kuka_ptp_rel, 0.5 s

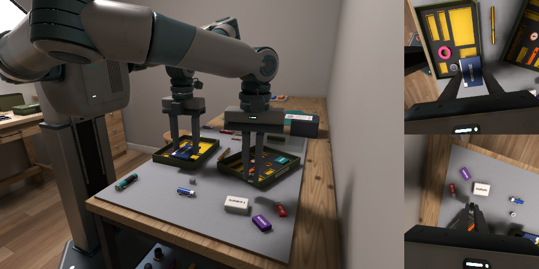R joints 99 19 -110 73 -77 76 -48, 719 -117 897, 0 0 -100, -99 -15 0, 14. L joints 102 11 -108 112 -85 71 10, 481 -33 894, 0 -1 -100, 100 2 0, 61. Torso joints 665. Base. Camera 838 -605 1180, -43 84 -34, 89 45 -4

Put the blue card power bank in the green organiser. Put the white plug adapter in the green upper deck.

R: PTP_REL {A1 -1.25, A2 -11.96, A3 -0.87, A4 -12.59, A5 3.54, A6 0.35, A7 18.76}
R: GRIP(0.0)
L: PTP_REL {A1 1.11, A2 12.59, A3 -3.12, A4 9.27, A5 -3.06, A6 -0.72, A7 -3.70}
L: GRIP(51.2)
